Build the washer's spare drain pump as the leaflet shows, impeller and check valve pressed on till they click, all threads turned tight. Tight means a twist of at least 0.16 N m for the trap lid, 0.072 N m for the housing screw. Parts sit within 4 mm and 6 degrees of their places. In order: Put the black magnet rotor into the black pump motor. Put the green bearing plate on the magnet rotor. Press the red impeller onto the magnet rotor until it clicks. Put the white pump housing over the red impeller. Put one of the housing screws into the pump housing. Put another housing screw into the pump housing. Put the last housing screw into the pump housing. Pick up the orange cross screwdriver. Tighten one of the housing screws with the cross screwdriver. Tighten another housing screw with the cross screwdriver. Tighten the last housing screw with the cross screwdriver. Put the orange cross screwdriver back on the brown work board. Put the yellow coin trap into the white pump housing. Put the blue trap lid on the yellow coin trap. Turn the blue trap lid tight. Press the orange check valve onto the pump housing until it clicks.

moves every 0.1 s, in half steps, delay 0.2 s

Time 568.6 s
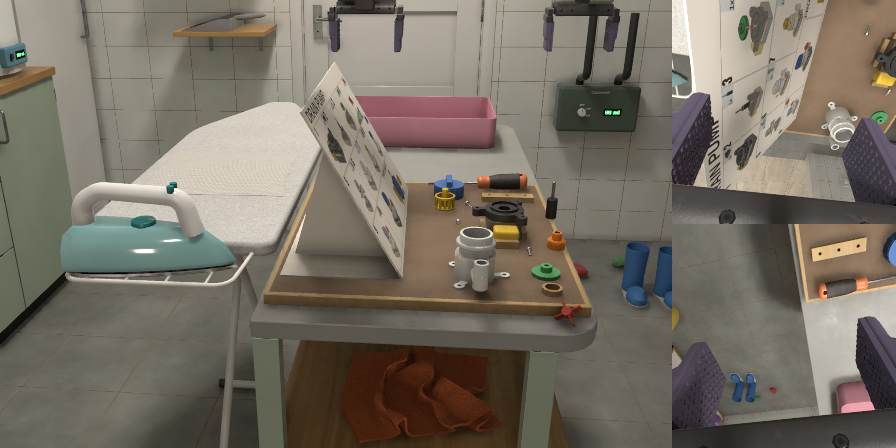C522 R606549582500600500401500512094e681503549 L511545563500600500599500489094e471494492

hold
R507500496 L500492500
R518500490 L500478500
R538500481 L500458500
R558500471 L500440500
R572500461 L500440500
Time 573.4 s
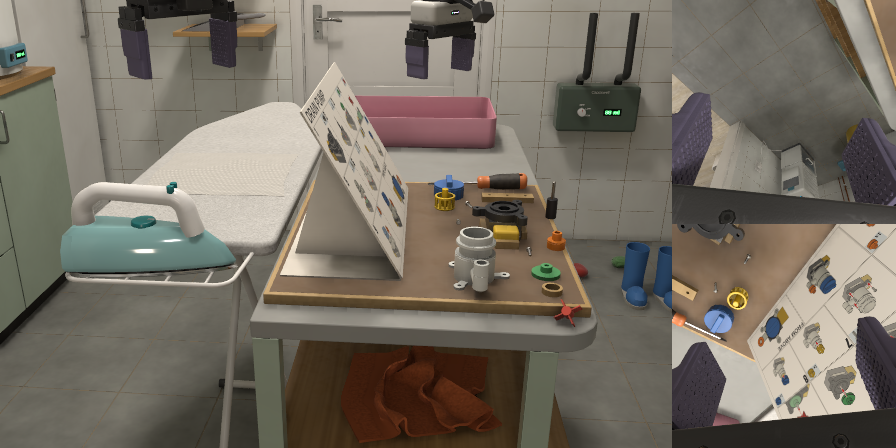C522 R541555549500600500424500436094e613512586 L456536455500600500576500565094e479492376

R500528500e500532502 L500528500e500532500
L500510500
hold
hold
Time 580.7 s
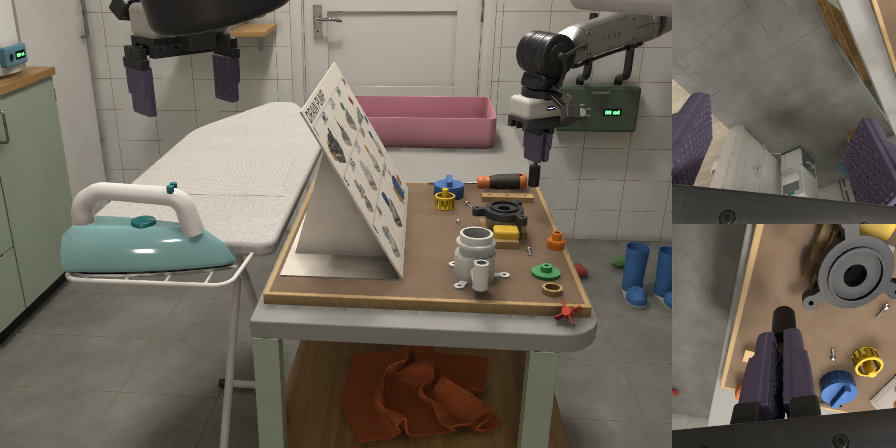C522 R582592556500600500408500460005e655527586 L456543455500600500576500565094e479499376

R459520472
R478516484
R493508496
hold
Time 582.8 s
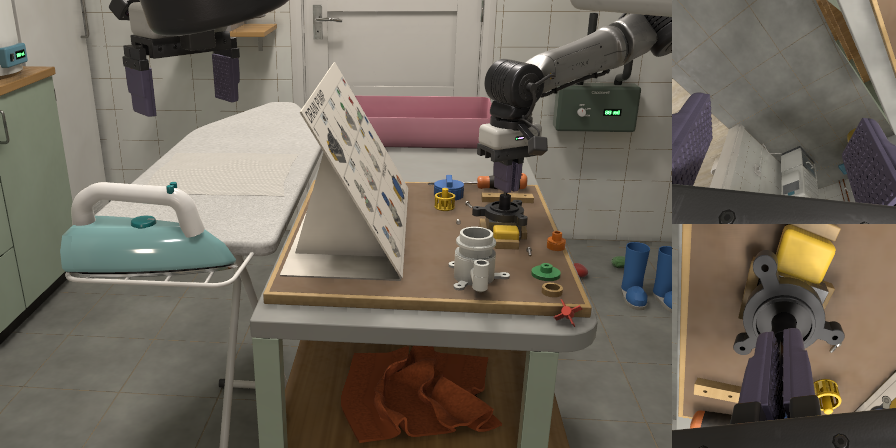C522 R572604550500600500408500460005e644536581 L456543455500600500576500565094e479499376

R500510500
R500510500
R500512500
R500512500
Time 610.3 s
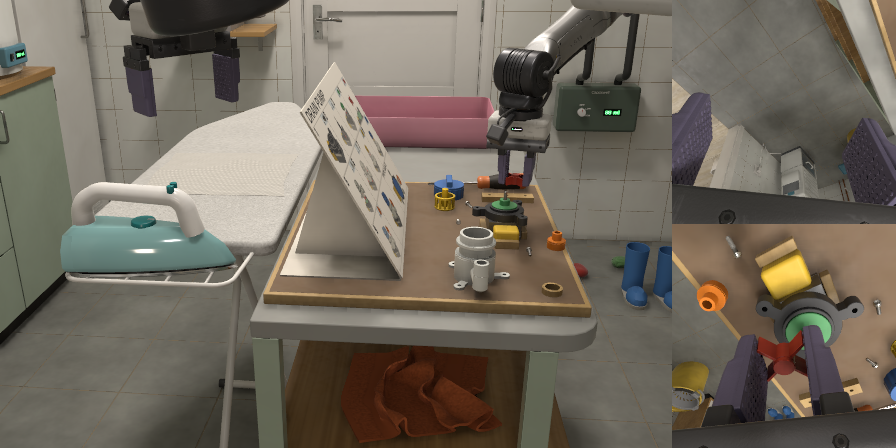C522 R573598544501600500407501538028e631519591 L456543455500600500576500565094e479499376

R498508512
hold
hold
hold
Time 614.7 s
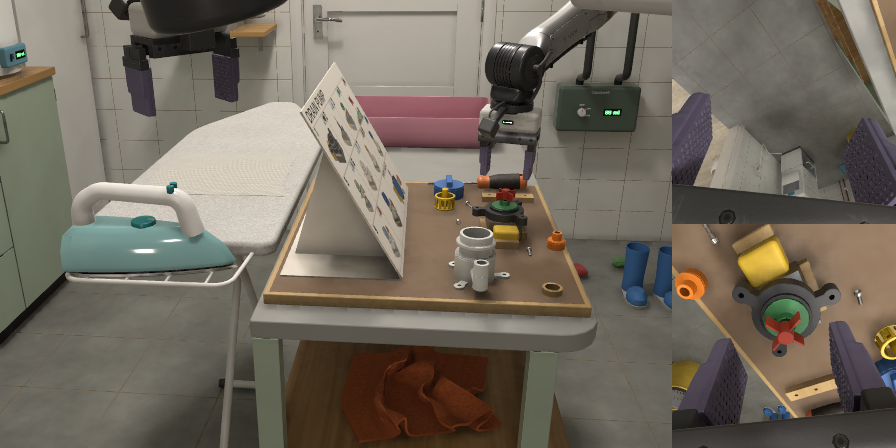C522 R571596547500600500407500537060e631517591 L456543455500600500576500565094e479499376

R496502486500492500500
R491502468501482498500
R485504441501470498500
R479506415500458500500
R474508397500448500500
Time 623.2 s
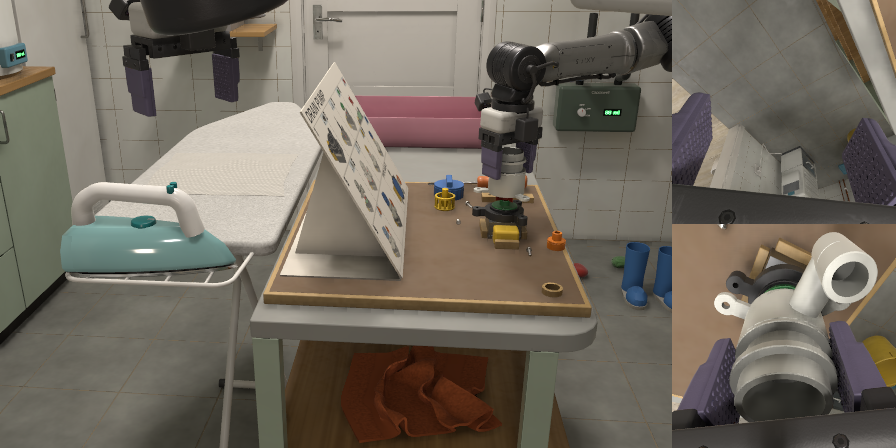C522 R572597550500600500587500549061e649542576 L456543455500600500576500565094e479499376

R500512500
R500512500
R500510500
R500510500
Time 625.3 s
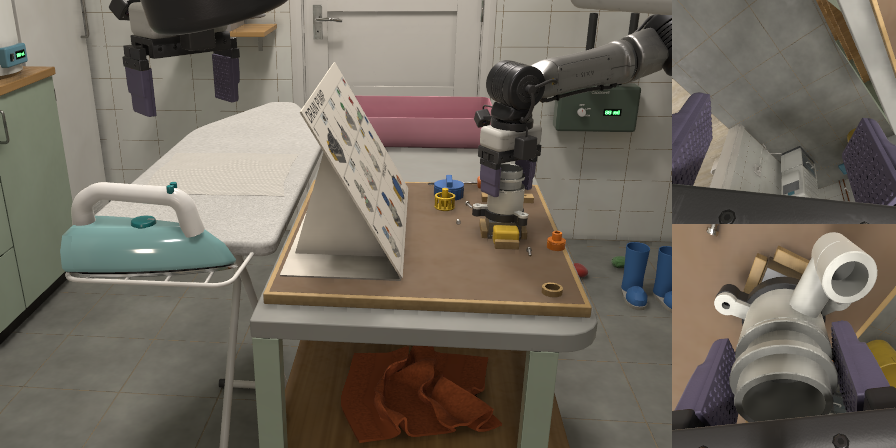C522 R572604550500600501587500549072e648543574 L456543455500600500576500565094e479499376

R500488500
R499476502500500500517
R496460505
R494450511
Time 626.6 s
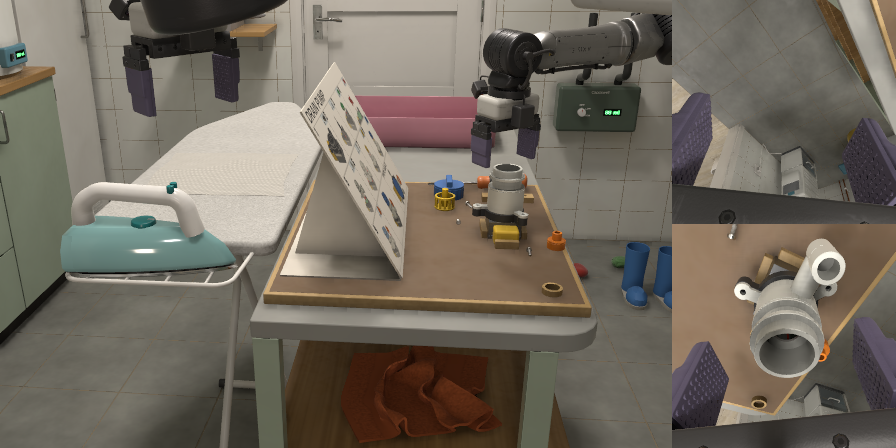C522 R570591552500600500587500549090e647539579 L456543455500600500576500565094e479499376

R483490574471512486500
R480504582465516485460
R479524577461518483460
R484552564461516485500
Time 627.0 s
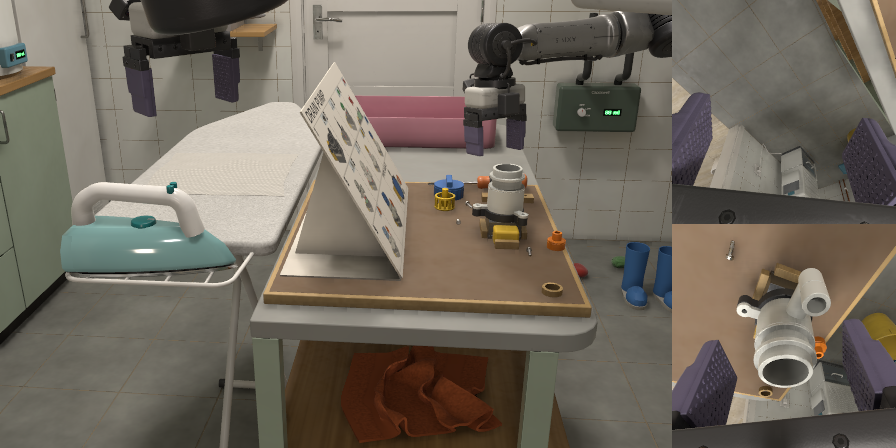C522 R567589565508598483591500542067e643535581 L457543455500600500576500565094e479499376

R487574553462516488500
R492580537470514488500
R494570525480510491500
R496550513489506496500
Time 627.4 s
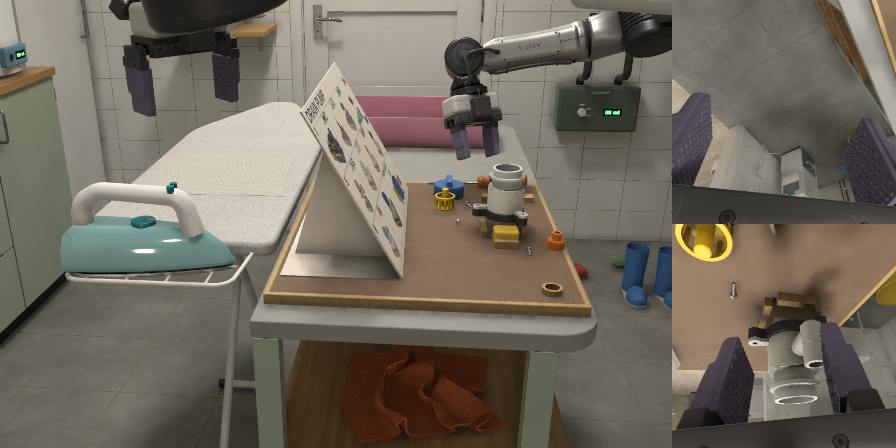C522 R563601579514587454595500530050e631538578 L456543455500600500576500565094e479499376

R500532506494502498500
hold
hold
hold
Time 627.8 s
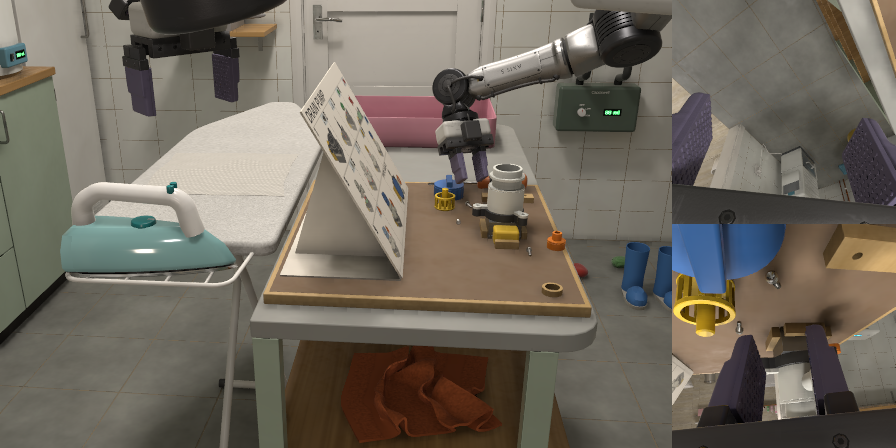C522 R563611581515582446596500526032e624540575 L456543455500600500576500565094e479499376

R499500502504492501508
R499498502510478503500
R499496502515462507500
R499494502518448510500
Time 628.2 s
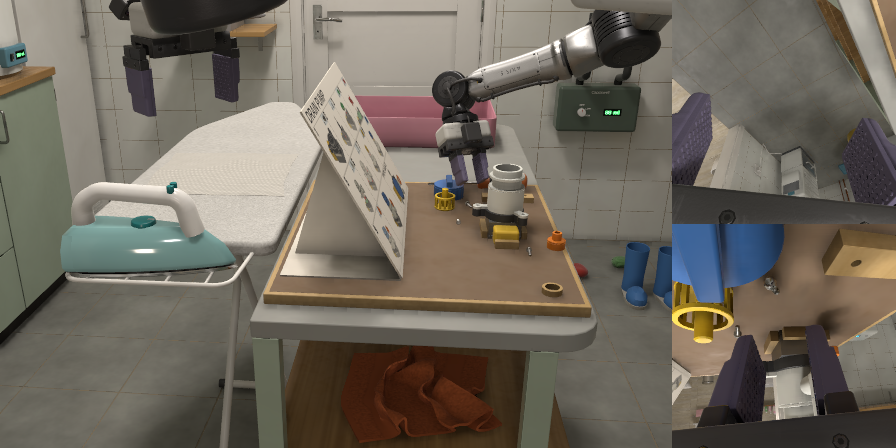C522 R563610582517584448595500531032e624539576 L456543455500600500576500565094e479499376

R499494504519438512500
R495496503520432515500
R493498502519430519500
R490500499514430521500
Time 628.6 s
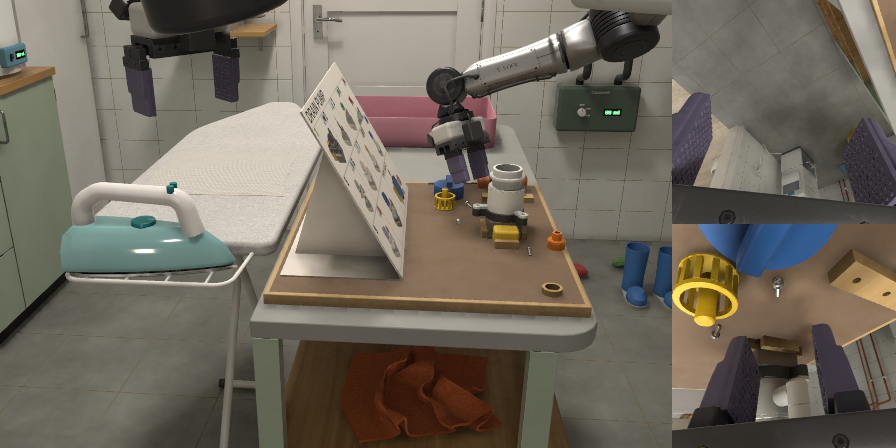C522 R562609582526591469575501566040e624537578 L456543455500600500576500565094e479499376

R487502500512432523500
R485502500509432524500
R486502498507432525500
R487502496505432525500
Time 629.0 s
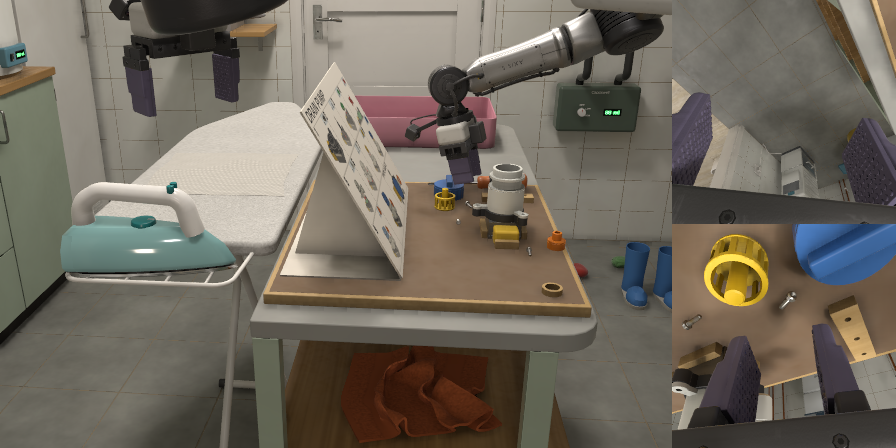C522 R560609582521598492532501595040e627534581 L456543455500600500576500565094e479499376

R487504496501440523500
R489508494498452518500
R494512498498470512500
R496512499500484506500
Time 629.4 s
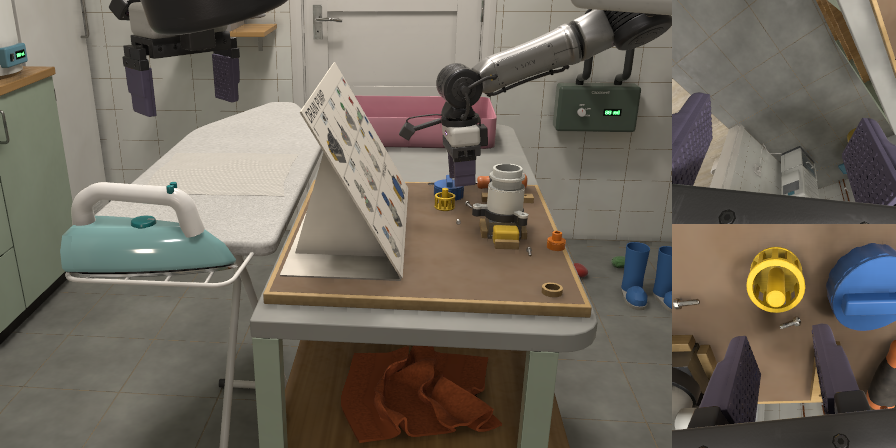C522 R557610581504600501485500599040e631533582 L456543455500600500576500565094e479499376

hold
hold
hold
R508502501498500499489
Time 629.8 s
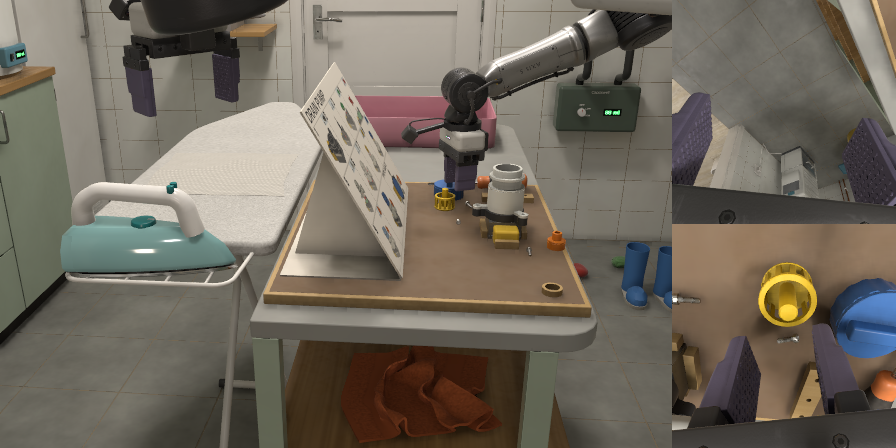C522 R556612581500600501474499597040e631533582 L456543455500600500576500565094e479499376

R516506503498502499500
R523510505
R527514507499502502500
R521520507
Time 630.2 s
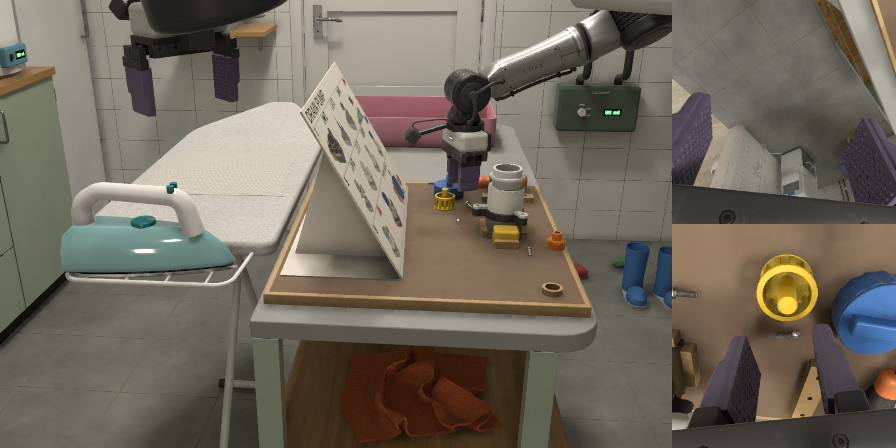C522 R559613581501600500475500597036e634533582 L456543455500600500576500565094e479499376

R510524503500502500500
R502526501
R500528500
R502528501
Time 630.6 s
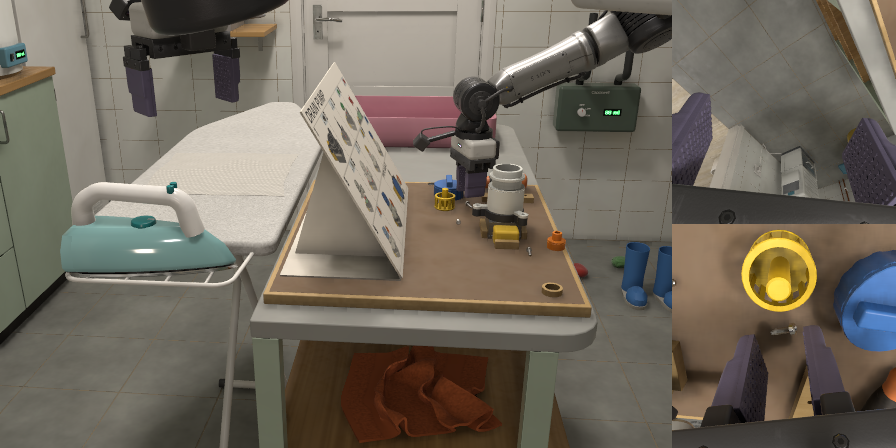C522 R562618582500600500476500597029e635535581 L456543455500600500576500565094e479499376

R500524500
R498518499
R500512500
hold
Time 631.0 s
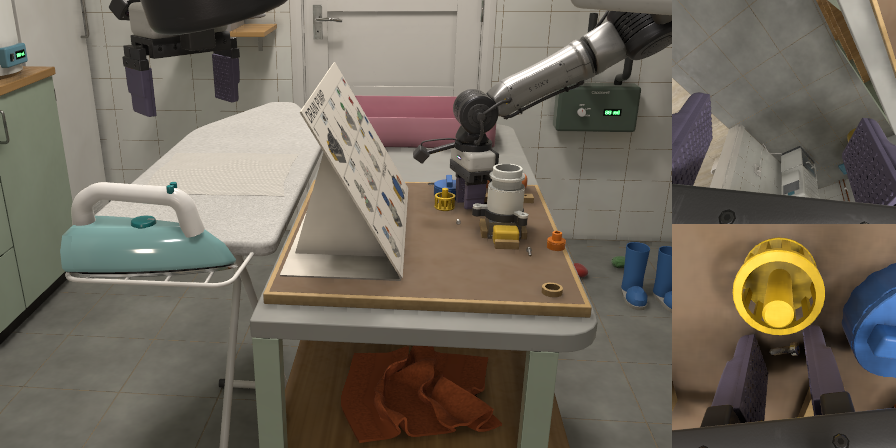C522 R562623582500600500476500597029e633537579 L456543455500600500576500565094e479499376

hold
R500504500500500500471
hold
hold
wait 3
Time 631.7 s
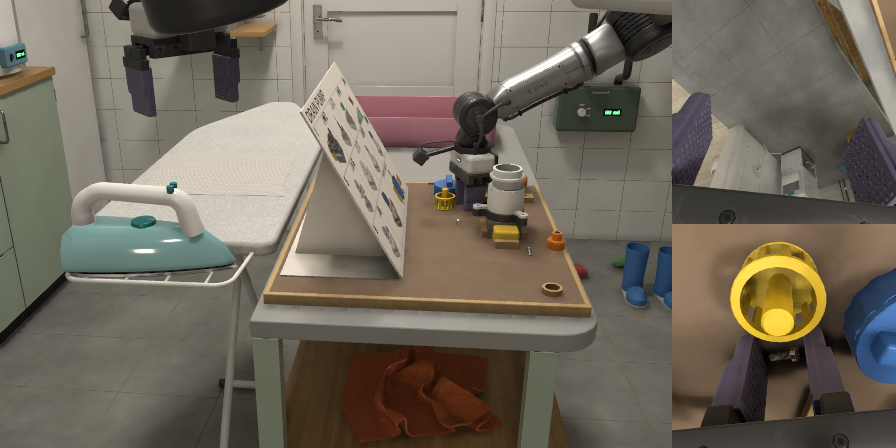C522 R562624582500600500476500597022e633538579 L456543455500600500576500565094e479499376

hold
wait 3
R503494499500502500500
R504482501500506500500
R507466511500518500500
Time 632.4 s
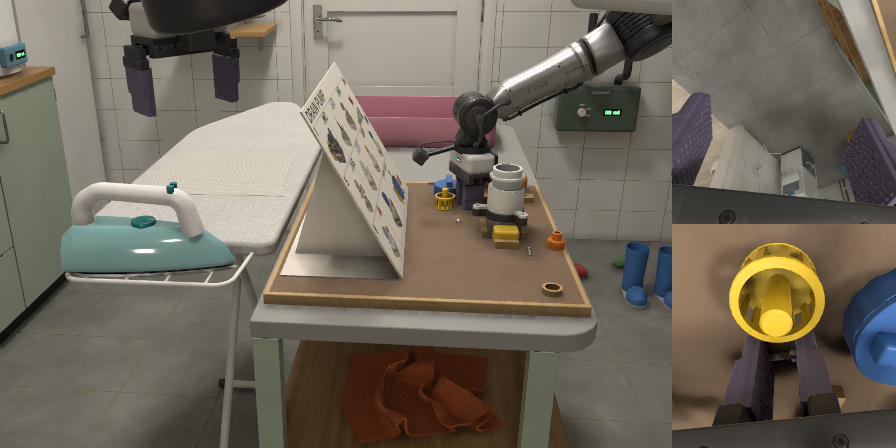C522 R562623582500600500476500597019e634537579 L456543455500600500576500565094e479499376

R515456519500534500500
R525454527500552500500
R534458526500566500500
R545470517500572500500
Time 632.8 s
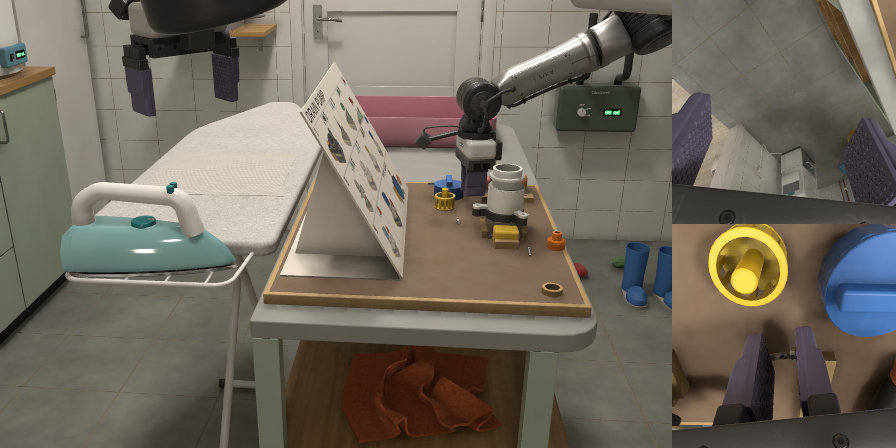C522 R565615586500600500501500600019e640534582 L456543455500600500576500565094e479499376

R553482504500574500500
R561492492500576500500
R564498483500576500500
R566502479498576499500
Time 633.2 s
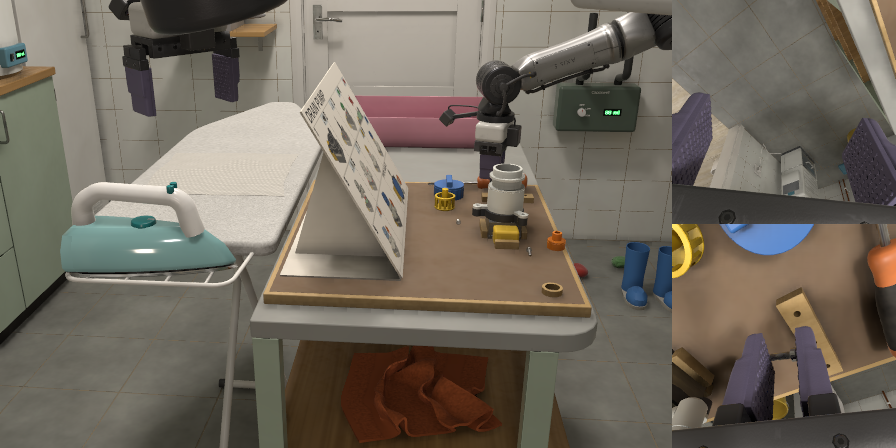C522 R576610588500600500553500585019e652534582 L456543455500600500576500565094e479499376

R564506478498576499500
R552514475500576500500
R538524466500574500500
R521536461500570500500
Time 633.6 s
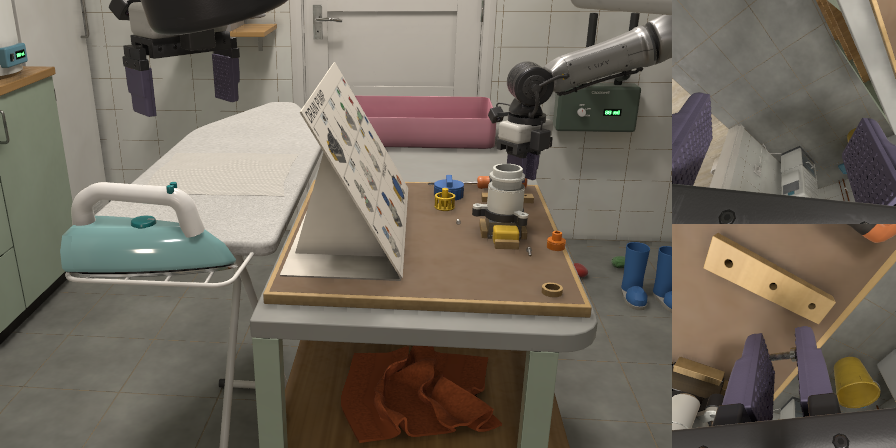C522 R590611583500600500591500542019e665535578 L457543455500600500576500565094e479499376

R511544459501564498500
R506544468501548498500
R502538480500530500500
R502526492500514500500
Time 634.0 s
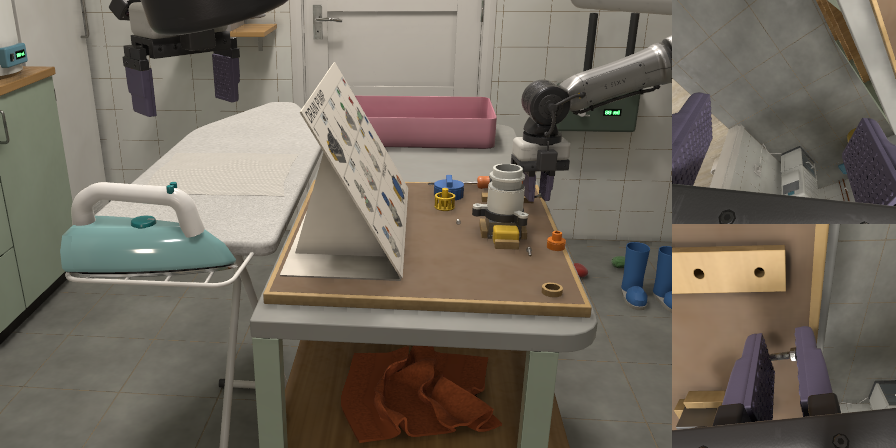C522 R593620575500600500600500498019e668542571 L456543455500600500576500565094e479499376

R499514497
R500506500
hold
hold
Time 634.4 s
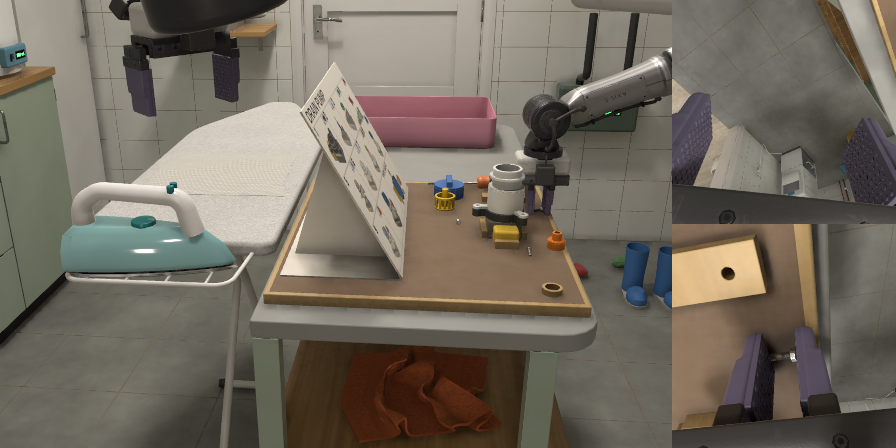C522 R593623574500600500600500492019e667544569 L456543455500600500576500565094e479499376

R500500500
R500500500500500500510
R500500500500500500508
hold
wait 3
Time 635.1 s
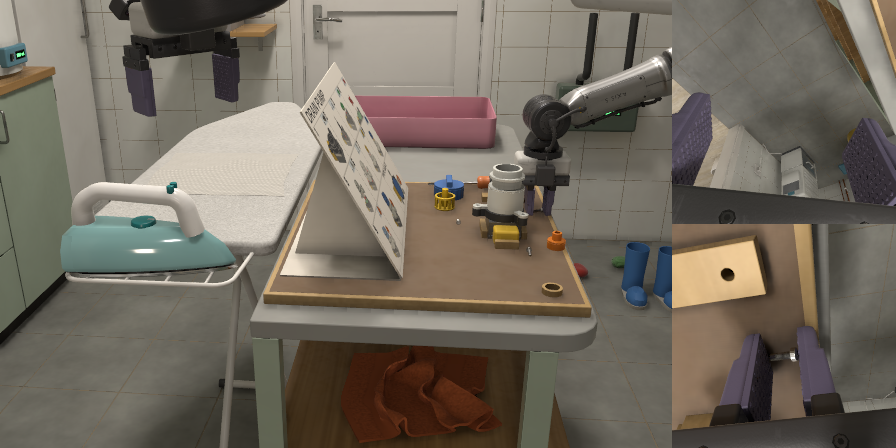C522 R593623574500600500600500492029e667544569 L456543455500600500576500565094e479499376

R500498500
R500488500
R500476500
R499472502
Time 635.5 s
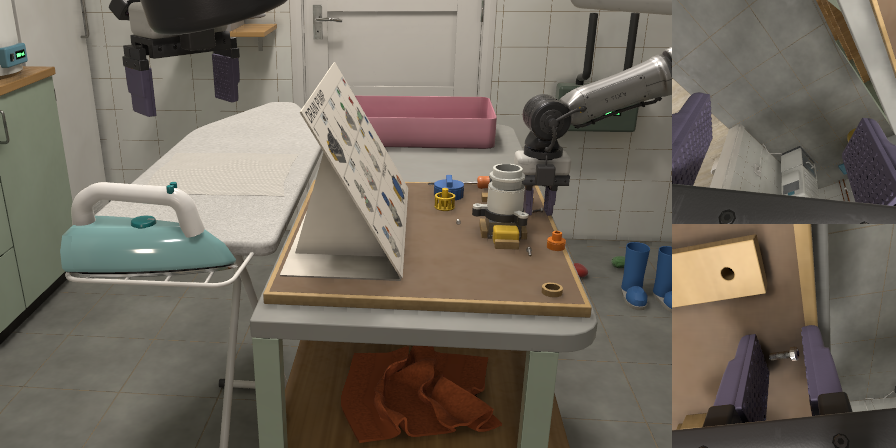C522 R593622574500600500600500492027e668543569 L456543455500600500576500565094e479499376

R500474500
R500484500
R500494500
hold
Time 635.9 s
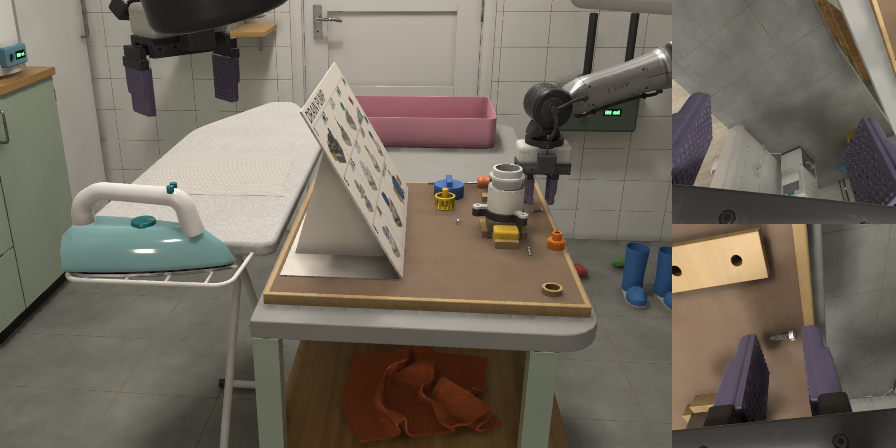C522 R593617574500600500600500492027e669542571 L456543455500600500576500565094e479499376

R500500500
R500500500500500500505
R500498500504492499500
R501496503510480501500
R501494504516462501500e505486512
R503490505524448504500
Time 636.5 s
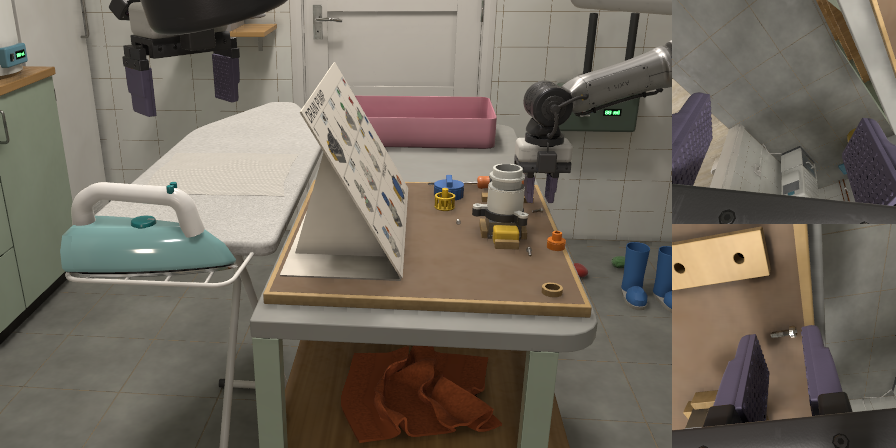C522 R593617574500600502600500496028e669541571 L456543455500600500576500565094e479499376

R500488506527440507500
R501488503529436509500
R499486504527434513500
R497486503525436514500
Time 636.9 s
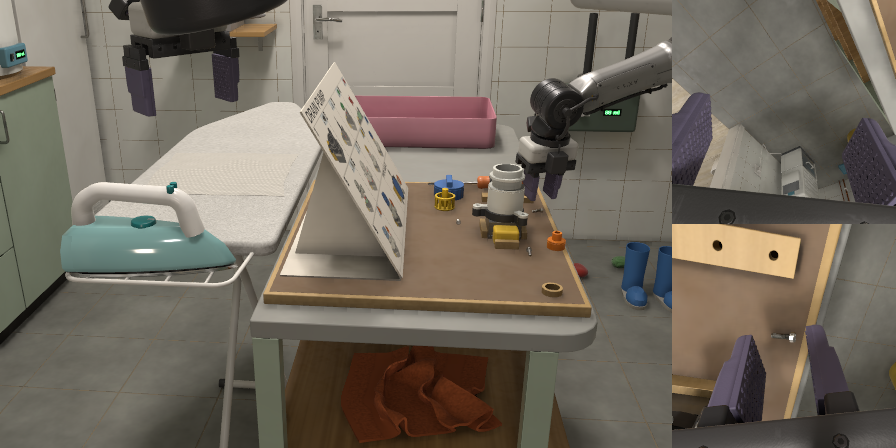C522 R593615575492598519594501535032e673537573 L456543455500600500576500565094e479499376

R497490501517454514500
R497494497510474509500
R492496493506482508500e525522468
R496496499504484506500e542550429
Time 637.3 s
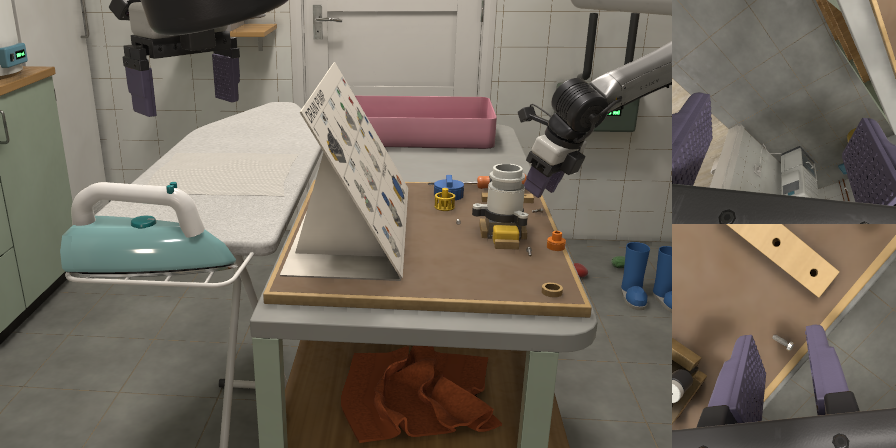C522 R593612575474593527573501569032e678533574 L456543455500600500576500565094e479499376

R504498499504484506500e543550419
R507498504504484506500e531536434
R503496505506484506500e521518461
R500496500506482506500
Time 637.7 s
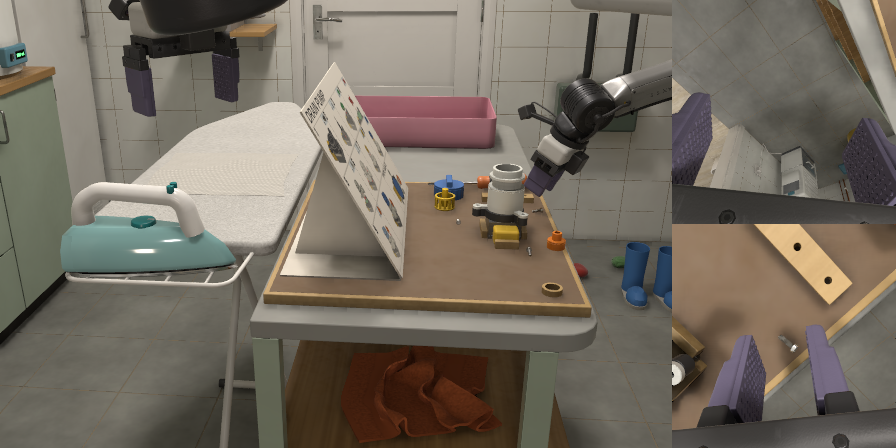C522 R593611575466590526563501578032e686542560 L457543455500600500576500565094e479499376

R498492499510466514500
R496488499512446523500
R497486495510434528500e527448534
R498486493507434530500e516444543
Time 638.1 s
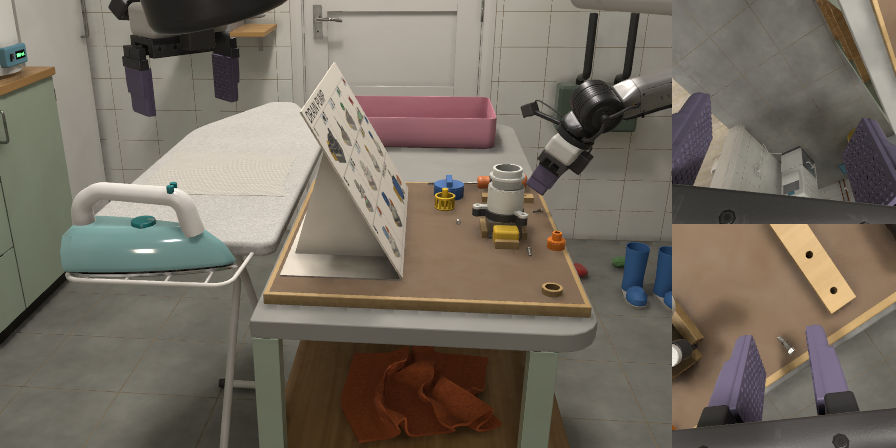C522 R592610575453585523545501589032e690538561 L456543455500600500576500565094e479499376

R498492493504444527500
R499500497502458521500
R500508500502474513500
R502512501502488507500
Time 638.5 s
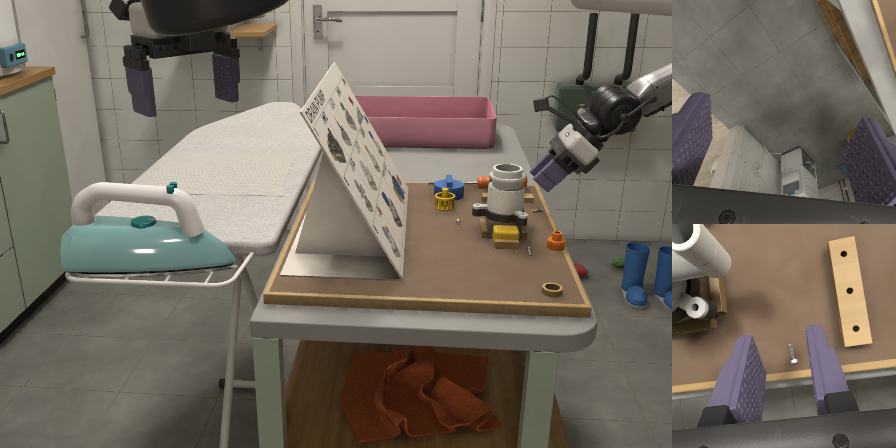C522 R592608574433574503506501600032e692530568 L457543455500600500576500565094e479499376

R501510496499496502500
R501504498
hold
hold
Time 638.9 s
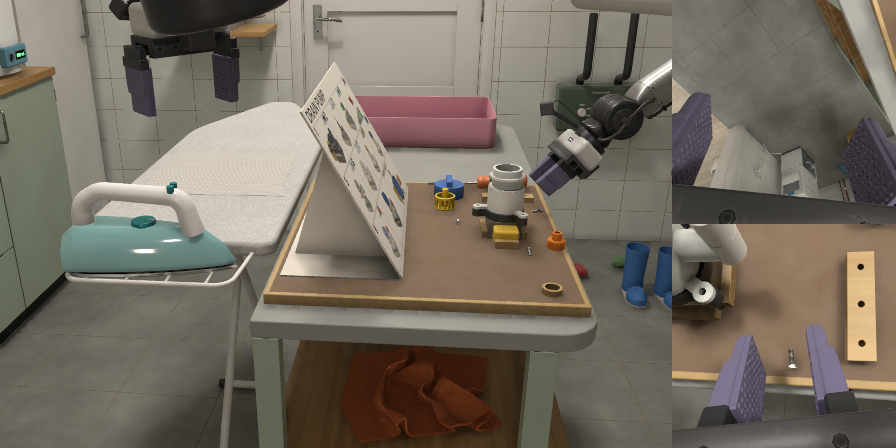C522 R592610573428569495493500600032e688525574 L456543455500600500576500565094e479499376

R500508500500500500485
R500518500
R500528500
R500534500
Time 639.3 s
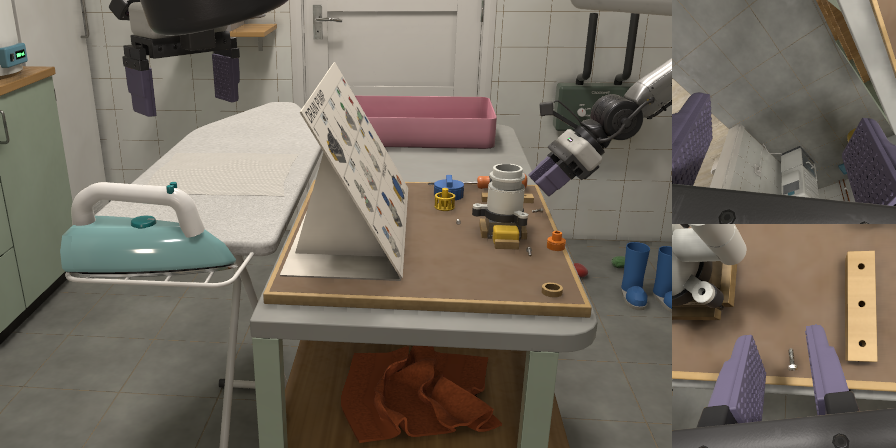C522 R592611574428569495493500600032e687526574 L456543455500600500576500565094e479499376

R499534502
R499530502
R500520500
R500512500
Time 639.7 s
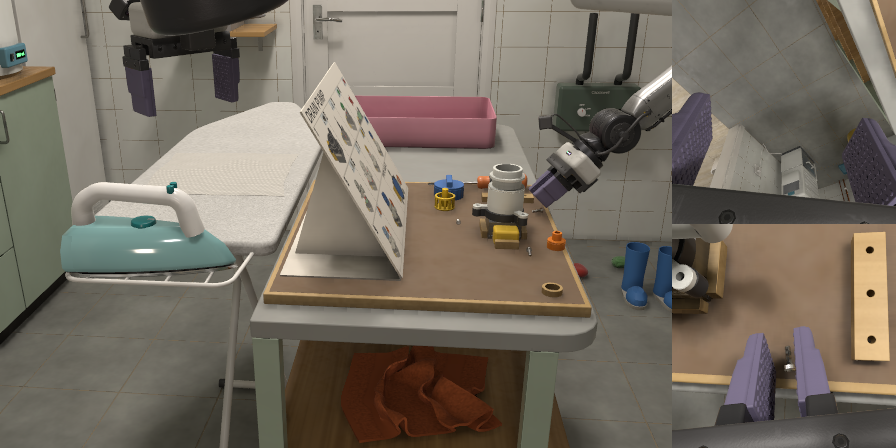C522 R592618574428569495493500600017e683529574 L456543455500600500576500565094e479499376

hold
R500502500
R500502500501500498483
hold
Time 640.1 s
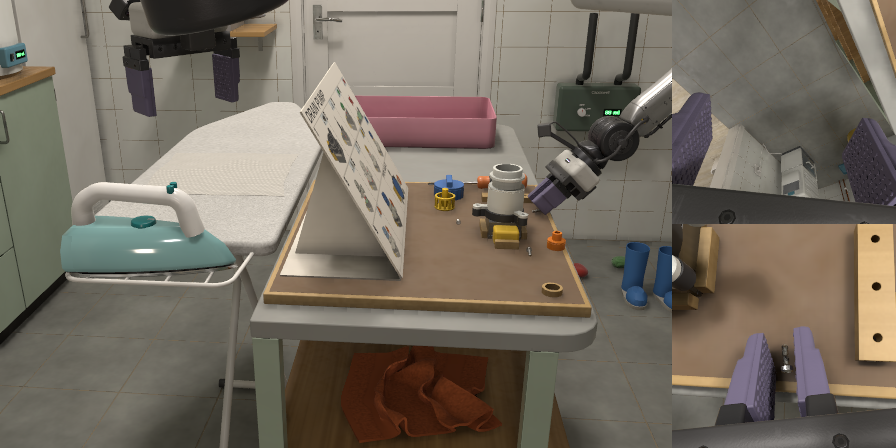C522 R592620574428569495493500600017e683530574 L456543455500600500576500565094e479499376

R501502498
hold
hold
hold
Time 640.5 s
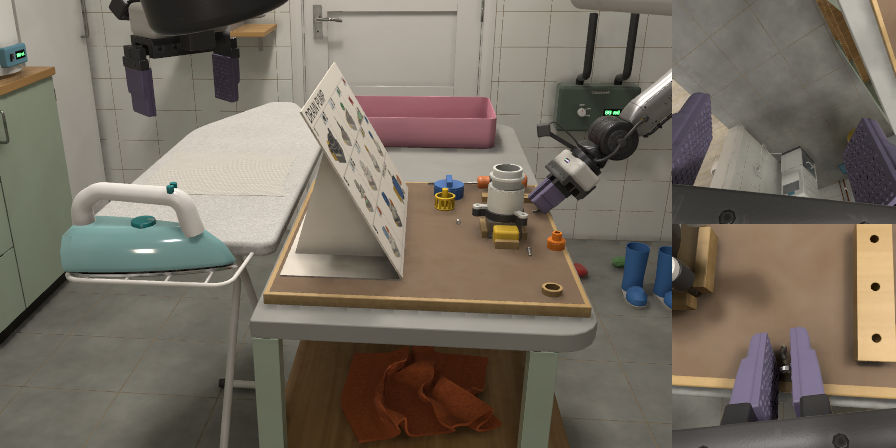C522 R592620574429570495493500600008e683530574 L456543455500600500576500565094e479499376

hold
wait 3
Re501504496
Re505506491
Re506510487
